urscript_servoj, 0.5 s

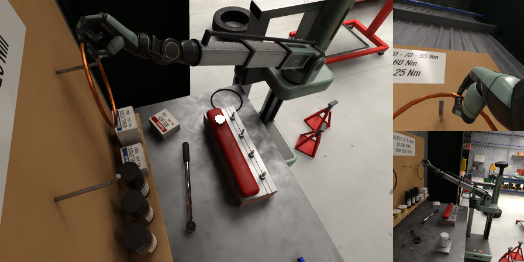R joints 77 113 211 211 38 12 -12, 262 -945 685, 37 -93 -2, -39 -17 90, 0, tips 18 36 106, 19 54 109, 6 45 63, -10 44 56. Torso joints 658. Camera 763 -833 1011, -51 18 -84, 31 95 2
servoj([1.3469, 1.9653, 0.211, 0.211, 0.6606, 0.2114, -0.2066])
rq_move(255)
set_thumb([0.018, 0.036, 0.106])
set_index([0.019, 0.054, 0.109])
set_middle([0.006, 0.045, 0.063])
set_ring([-0.010, 0.044, 0.056])
set_torso([0.658])

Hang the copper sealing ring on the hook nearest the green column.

servoj([1.3572, 1.9159, 0.224, 0.224, 0.5214, 0.2484, -0.0596])
set_thumb([0.021, 0.056, 0.093])
set_index([0.023, 0.035, 0.094])
set_ring([-0.010, 0.043, 0.056])
